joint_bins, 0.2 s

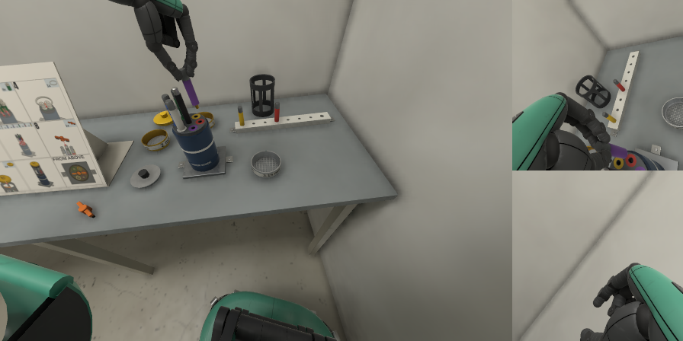R joints 146 4 -30 58 30 -111 25, 481 -95 686, 58 0 -82, 82 -1 58, 17, tips 15 24 124, 15 70 126, 6 43 74, -10 40 66, -22 39 60. L joints 129 73 -83 115 98 -79 19, 490 231 262, 1 1 -100, -89 46 -1, 6, tips 16 -35 125, 24 -55 125, 7 -56 126, -10 -42 56, -22 -42 51. Torso joints 156. Base. Head 13 38. Camera 187 19 388, 60 18 -78, 22 -97 -5

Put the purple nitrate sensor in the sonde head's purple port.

128 128 128 128 128 128 128 47 128 128 128 128 128 128 128 128 128 128 128 128 128 128 128 122 143 129 139 133 132 116 0 128 128 128 128 128 128 128 128 128 128 128 128 128 128 128 128 128 128 128 128 128
